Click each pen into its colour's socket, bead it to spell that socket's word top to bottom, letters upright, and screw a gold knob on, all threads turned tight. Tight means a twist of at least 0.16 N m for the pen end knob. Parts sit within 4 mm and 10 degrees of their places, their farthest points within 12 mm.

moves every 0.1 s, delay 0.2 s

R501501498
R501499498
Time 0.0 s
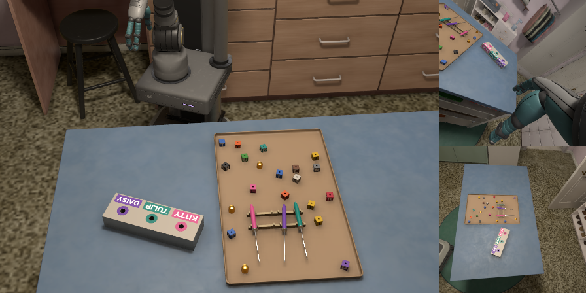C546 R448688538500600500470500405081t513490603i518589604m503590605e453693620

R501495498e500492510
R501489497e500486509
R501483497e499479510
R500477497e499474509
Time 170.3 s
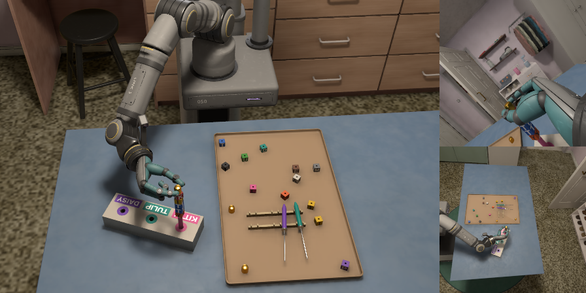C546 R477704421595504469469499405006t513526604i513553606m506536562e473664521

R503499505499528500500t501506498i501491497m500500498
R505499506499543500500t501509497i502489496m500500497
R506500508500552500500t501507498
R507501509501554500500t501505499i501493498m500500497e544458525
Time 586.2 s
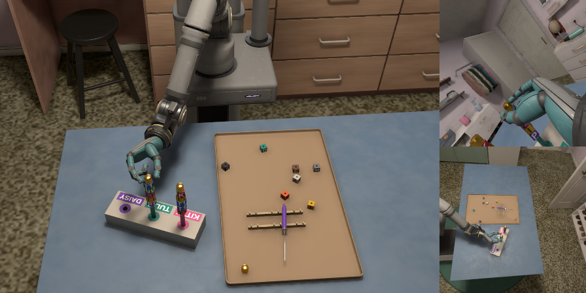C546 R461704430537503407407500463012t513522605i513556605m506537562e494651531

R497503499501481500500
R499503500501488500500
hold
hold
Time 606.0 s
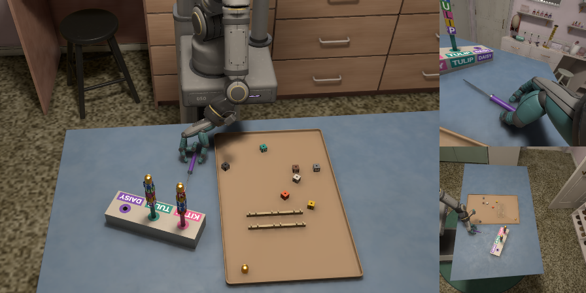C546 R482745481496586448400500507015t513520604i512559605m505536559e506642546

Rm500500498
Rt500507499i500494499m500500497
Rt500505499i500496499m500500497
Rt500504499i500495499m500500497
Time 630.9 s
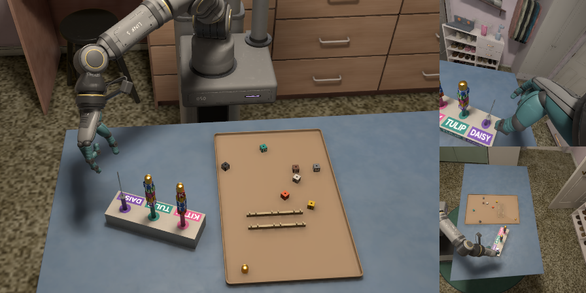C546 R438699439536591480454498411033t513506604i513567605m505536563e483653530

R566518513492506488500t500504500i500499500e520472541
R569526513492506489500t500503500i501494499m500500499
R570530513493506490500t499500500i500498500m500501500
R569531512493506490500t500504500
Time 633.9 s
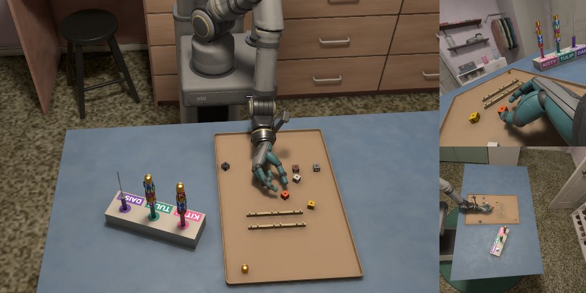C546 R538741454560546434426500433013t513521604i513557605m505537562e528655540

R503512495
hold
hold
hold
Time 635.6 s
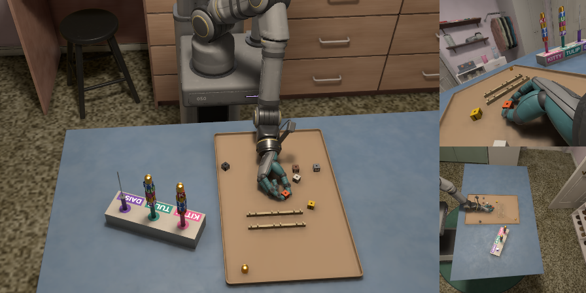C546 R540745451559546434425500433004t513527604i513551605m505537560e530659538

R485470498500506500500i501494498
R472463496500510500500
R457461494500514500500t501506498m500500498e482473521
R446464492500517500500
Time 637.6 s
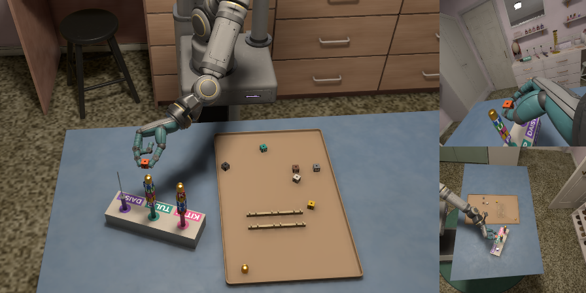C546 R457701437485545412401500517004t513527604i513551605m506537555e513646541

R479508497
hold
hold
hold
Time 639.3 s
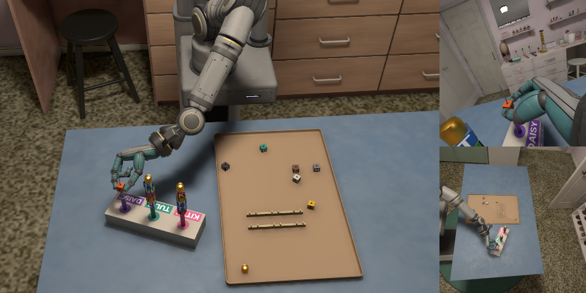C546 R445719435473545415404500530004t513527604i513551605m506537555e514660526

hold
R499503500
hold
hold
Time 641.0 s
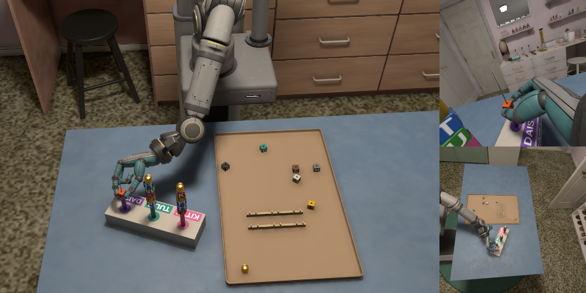C546 R444724435473545415404500530005t514527604i513551605m506537555e502658525

Rt500503499i500497499
Rt500499500i500501500
hold
Rt500498500i500502500
Rt500498500i500502500
Rt500497500i500503500
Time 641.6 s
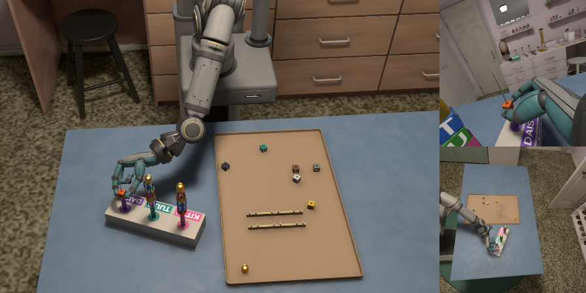C546 R444724435473545415404500530006t514526605i513552605m506537555e502658525

Rt500496500i500503500m500500502
Ri500503500m500500504
Rm500500505
Rm500500504
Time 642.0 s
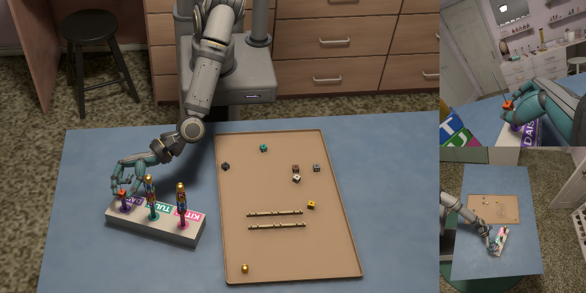C546 R444724435473545415404500530012t513522605i513556605m505537556e502658525

Rt499500500m500499503
Rm500500502
R502499504m500500502
R506496512501501499500
R515494521502503498500
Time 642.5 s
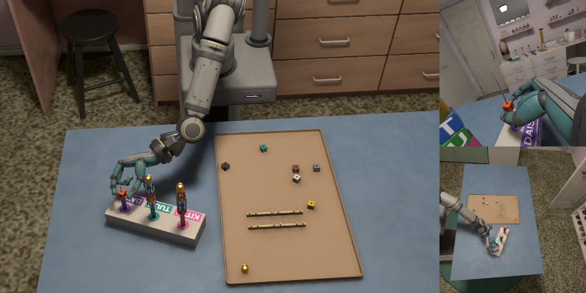C546 R444724435473545415404500530013t513521605i513557605m506536561e502658525

R526494530504505497500
R538498535506508496500
R547502536509510495500
R554506536510512494500
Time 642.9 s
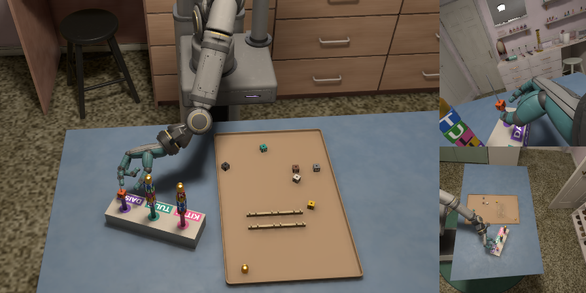C546 R450722441472548417405501533013t512521605i513557605m506536562e503653529

R557509534512514493500
R559510534512514492500
R560511533512515492500
R560511533512514492500
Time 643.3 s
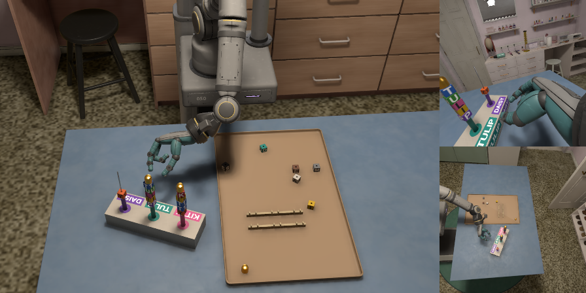C546 R466724453465558426410503545013t512521605i513557605m506536562e507648536

R560511533512515492500
R560512533512514492500
R559512533512515492500
R557514531512514493500
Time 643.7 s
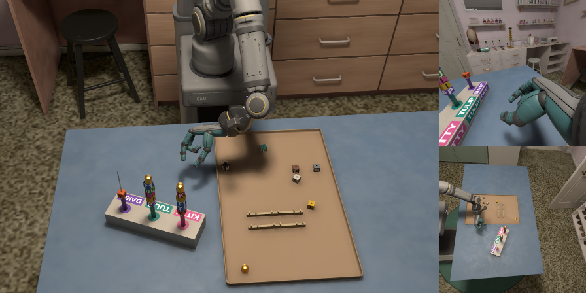C546 R484727464460569440419503558013t512521605i513557605m506536562e510648538

R552516529511513493500
R542519523509510494500
R530521516506507496500
R517518509504504497500
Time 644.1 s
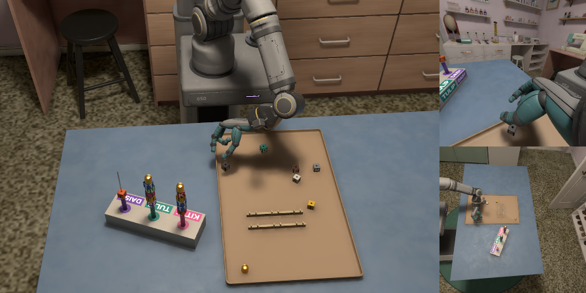C546 R502731475458579455428501570013t512521605i513557605m506536562e515650536

R508513504
R503506501501501499500
hold
hold
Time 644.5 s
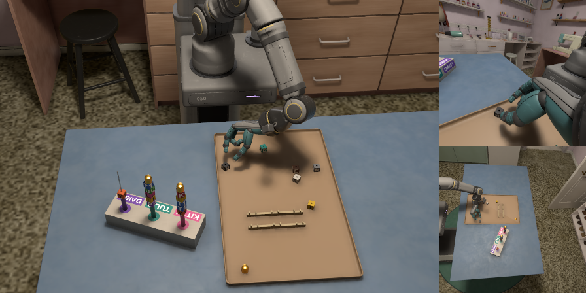C546 R508736478458582461432500573013t512521605i513557605m506536562e517654534

hold
R496506497
R492510494
R490516492
R489518491500499500500
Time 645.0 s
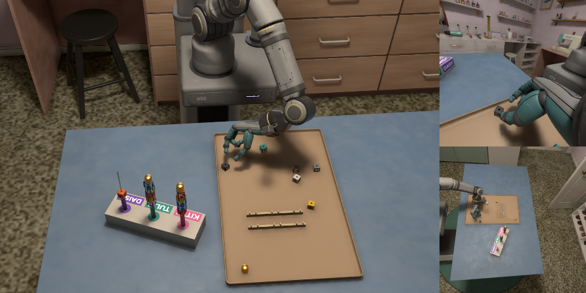C546 R508737478458582461432500573013t512521605i513557605m506536562e517654534

R492519493
R494518495
R497513498
hold
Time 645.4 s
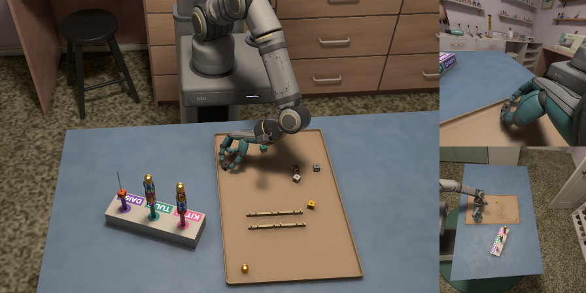C546 R505742475458582461431500573013t512521605i513557605m506536562e517657531

hold
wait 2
Rt500505500i499496500
Ri500496500
Rt500505500i500496500
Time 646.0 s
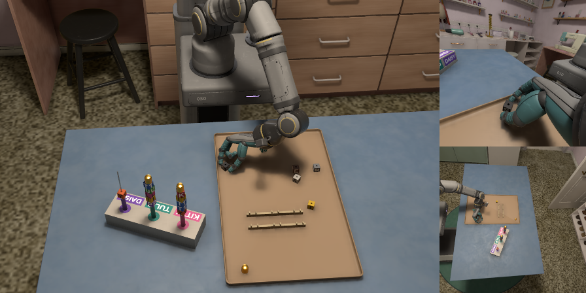C546 R504744475458582461431500573013t513521605i513557605m506536562e518658530

Rt500505500i501495500
Rt500505500
Rt500501500i500498500
Rt500505498i500495498m500500499
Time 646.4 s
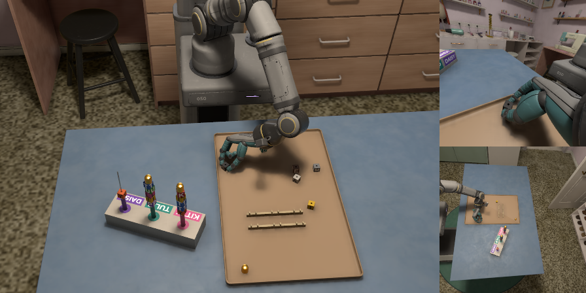C546 R504744475458582461431500573006t513526605i513553605m506536562e518658530

Rt500510496i501490496m500500497
Rt501512496i502489496
Rt501507498i501494498m500500497
Rt501505499i501496499m500500497
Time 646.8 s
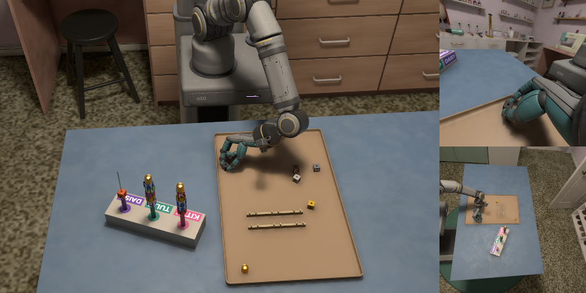C546 R504744475458582461431500573004t513527604i513551605m506536561e518658530

hold
R499496499m500500497
R497487498500499500500
R491474495500497500500
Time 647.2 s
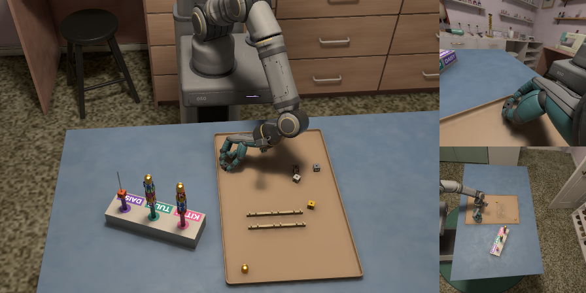C546 R504744475458582461431500573004t513527604i513552605m506536558e518658530

R481462489500495500500
R469457481500492500500
R457457474500489500500
R450460469500487500500
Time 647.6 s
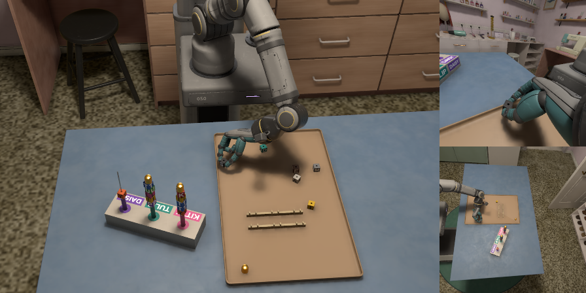C546 R501736473460582459429500570004t513527604i513552605m506536556e514653533

R445462466500486500500
R444464465500486500500t500506498i500494498m500501499
R443465465500486501500t501508498i501493498
R443465465500486501500t501509497i501492497m500501498
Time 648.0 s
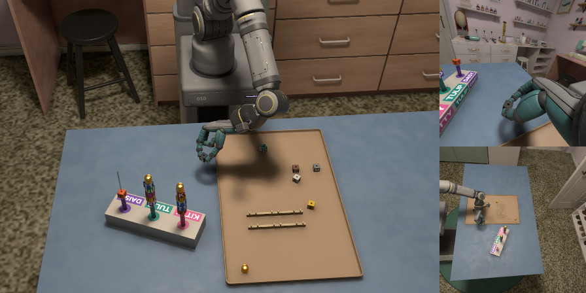C546 R489724464465582455421500561004t513527604i513552605m506536556e508649536

R443465465499486501500t501510497i502490497
R442465465499486500500t501511496i502489496
R442465465499486500500t501512496i502488496m500500499
R443467465500486500500
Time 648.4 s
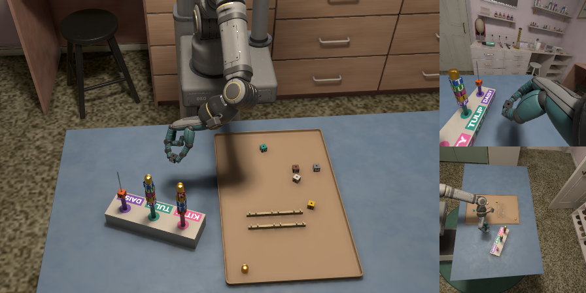C546 R472713453472582450413500549004t513528604i513551605m506538554e501646537

R446470466500486501500
R453480470500488501500
R463493477499491500500
R476502485499494500500
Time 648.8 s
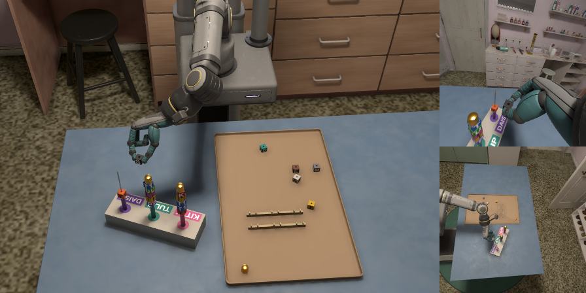C546 R452701440481582447406500533004t513528604i514551605m506538553e493648534

R487505492e498504496
Rt501508498i501492498
Rt501504499i500495499
Rm500500501
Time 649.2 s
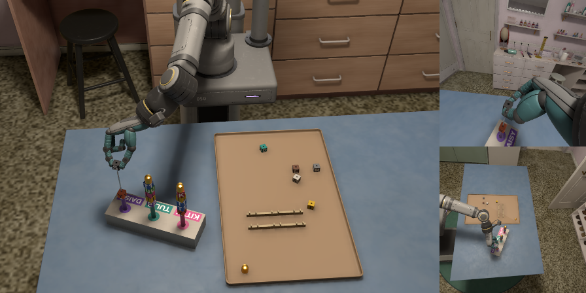C546 R445700435485582445404500527004t513528604i514551605m506538553e490650532

hold
R500502500
R500505501
R501508501
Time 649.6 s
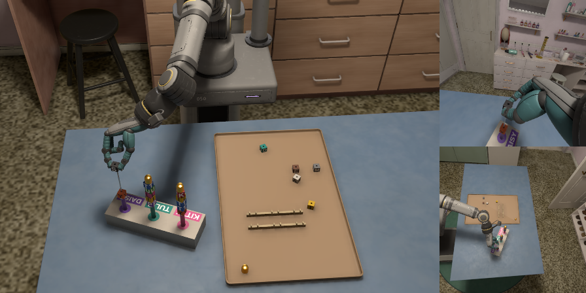C546 R444701435485582445404500527005t514528604i513552605m506538553e491650532

R501511501
R501514501
R500519501
R500524500
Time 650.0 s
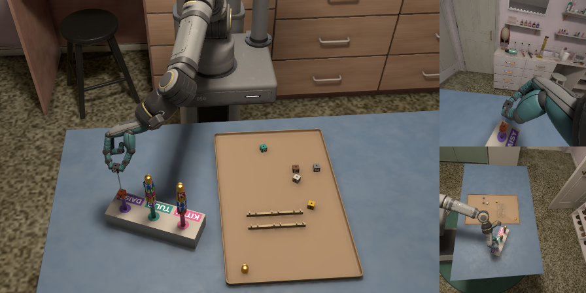C546 R445703435485582445404500527005t514528604i513552605m506538554e491650531

R499532500
R499538500
R499537500
R500533501
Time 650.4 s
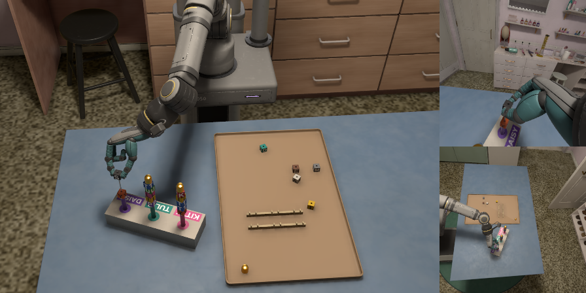C546 R445709435485582445404500527005t514528604i513552605m506538554e491651530

R500522500t499505498m500500501
hold
hold
hold
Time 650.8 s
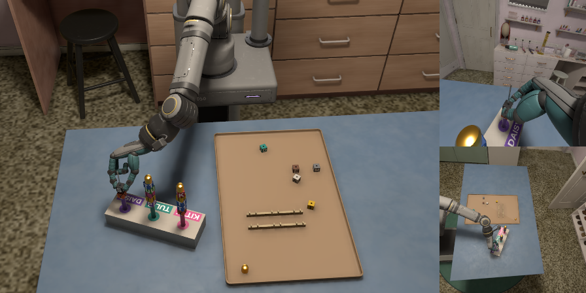C546 R445719435485582445404500527005t514527604i513552605m506538554e492654527

Rt500504499i501496499
Rt500501500i500499500
Rt500499500i500501500
Rt500499500i500501500
Rt500498500i500502500
Rt500497500i500502500
Rt500497500i500503500
Rt500497500i500503500m500499503
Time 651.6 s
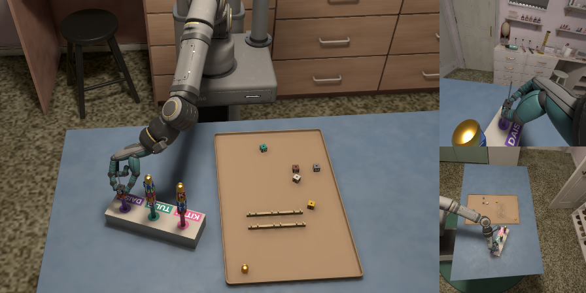C546 R445720435485582445404500527007t514526604i513553605m506538555e492655527

Rt499498500m500500505
Rm499500505
Ri499501500m499500504
Rm500499503
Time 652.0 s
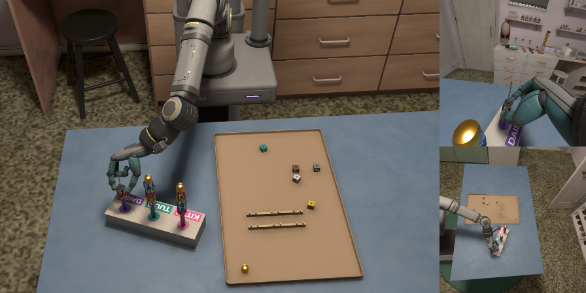C546 R445720435485582445404500527012t513522604i513557605m506537557e492655527

R500501502m500500502
R504498508500498500500
R510495515500496500500m500500501
R524493520499491499500
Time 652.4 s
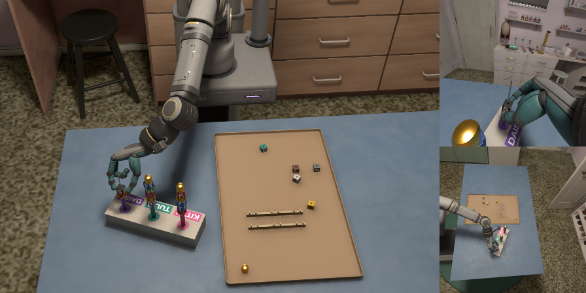C546 R445720435485582445404500527013t513522604i513558605m505537562e492654527

R537496521498486499500
R548501516498481499500
R554506510498477499500
R557509505498476498500
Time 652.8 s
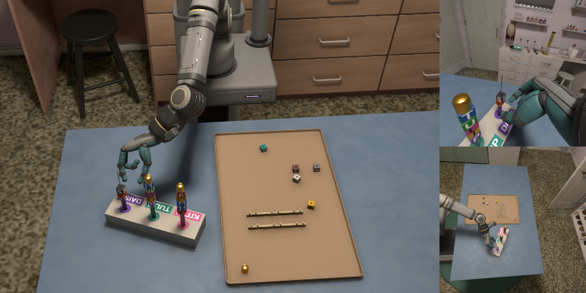C546 R453718441491581442401501517013t513522604i512558605m505536562e494648534

R558510503498475498500
R558511502498475498500
R557511501498475498500
R557511501497475498500
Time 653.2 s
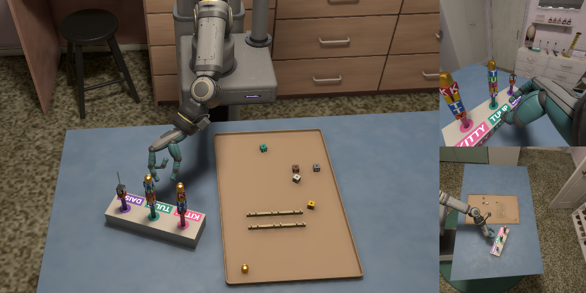C546 R471720443507580440400502491013t513522604i512558605m505536562e497643541

R557512501497475498500
R557512501497475498500
R557512501498475498500
R557512501498475498500
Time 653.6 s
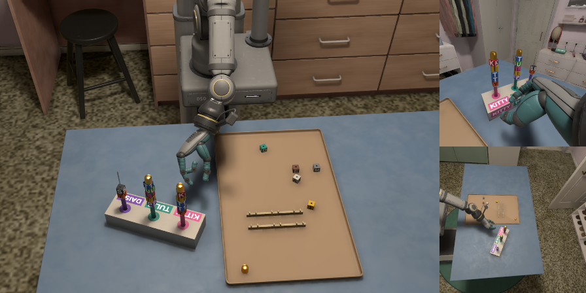C546 R490723443525577442407503464013t513522604i512558605m505536562e499642544

R557512501498475498500
R558512501497474498500
R557512501497474498500
R557511500497475498500
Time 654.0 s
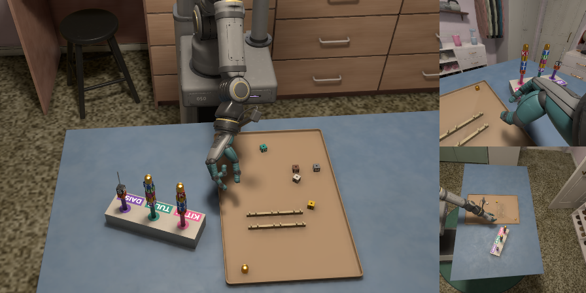C546 R508726444541575449420503440013t513522604i512558605m505536562e501642544

R557511500497475498500
R557510499497475498500
R557511499497475498500
R555513499497475498500
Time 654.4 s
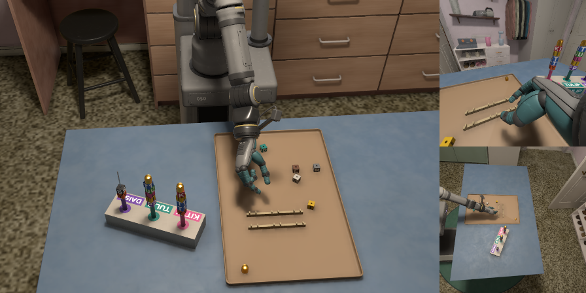C546 R527729445555573460439502421013t513522604i512558605m505536562e499644541

R551515499497477499500
R539519499498482499500
R527520499499488499500
R514516499
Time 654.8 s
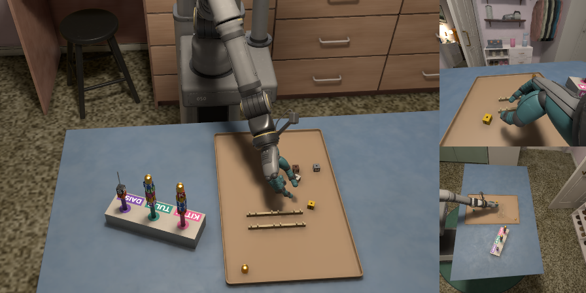C546 R545733445565571473462500408013t513522604i512558605m505536562e495648534

hold
hold
hold
hold
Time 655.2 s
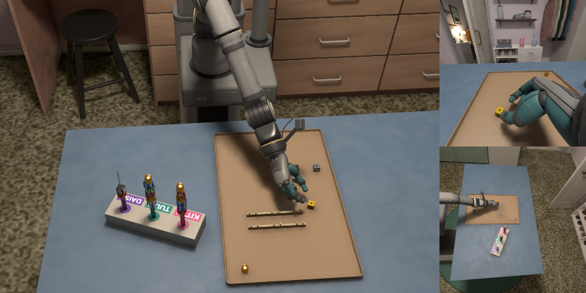C546 R550737445567571478469500405013t513522604i512558605m505536562e494653528

R504505499
R509509497
R513513496
R513516495
R510518496
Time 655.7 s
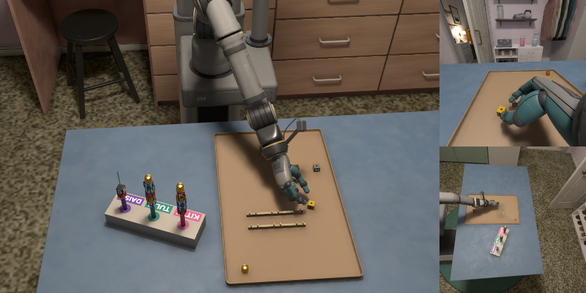C546 R552739445567571478469500405013t513522604i512558605m505536562e494654527

R506517497
R503512499
hold
R500503500
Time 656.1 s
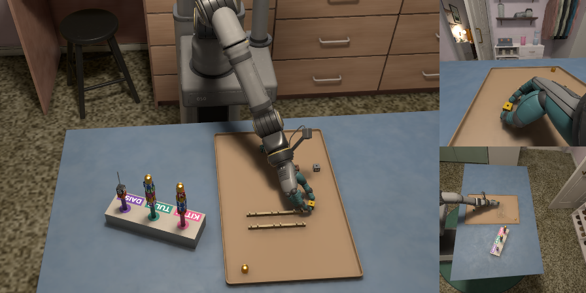C546 R555744444567571478469500405013t513522604i512558605m505536562e497659524

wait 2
Rt500504500i500494500
hold
Ri501494500
Rt500503501i501494500
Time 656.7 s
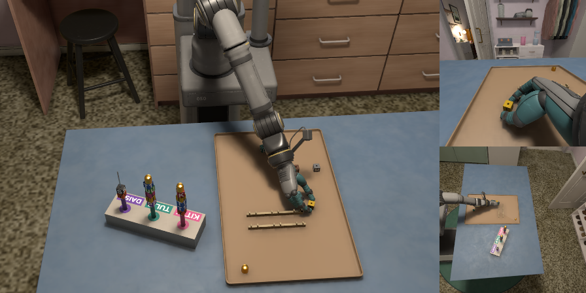C546 R555744444567571478469500405012t513523604i512557606m505536562e498659524

Ri501494500
Rt500502500i500496499
Rt500507497i501492497m500500498
Rt501513495i502488495m500500497
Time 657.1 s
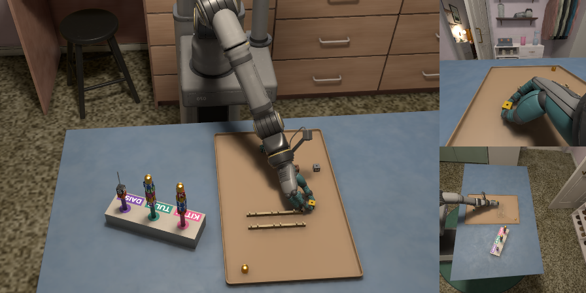C546 R555744444567571478469500405006t513525605i513551606m505536562e498659524

Rt501514495i502488495
Rt501515495i502487495m500500497
R499497500t501514496m500500497
R498487500500501500500t501512497i502488496
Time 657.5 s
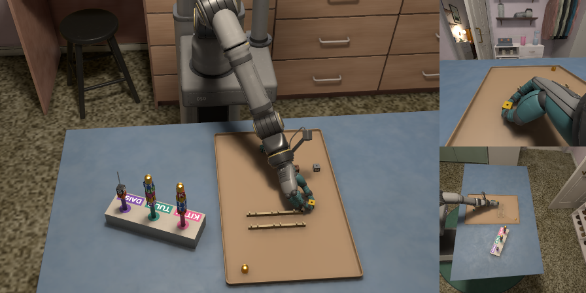C546 R555744444567571478469500405004t513526604i513549605m505537560e498659524

R491475499500505500500t501510497i502490497m500500497
R480464499500509500500t501506498i501494498
R465461499500515500500m500500497
R451464498500519500500m500501498
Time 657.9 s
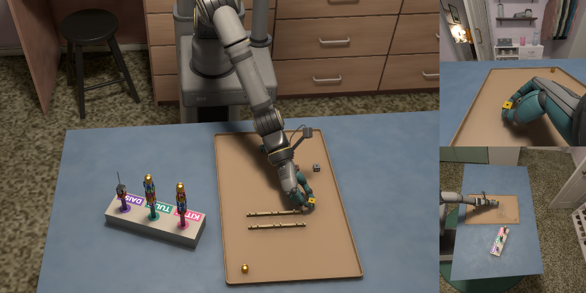C546 R554741444567571477467500405004t513526604i513550606m505537557e498656526

R441468498500523500500
R436472498500524500500t501508498i501492498
R434474498500525500500t501510497i501491497
R433474498500525500500t501511497i502489497m500500499
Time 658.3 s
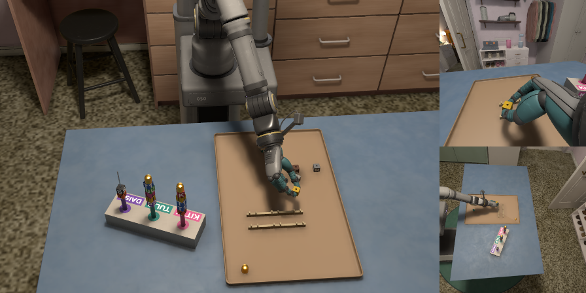C546 R542729443561571465451500413005t513526604i513550605m505538554e500647535

R433475497500526500500t501512497i502488496
R433475497500526500500t501514496i502487495
R433476497500526500500i502486495
R433476497500525500500
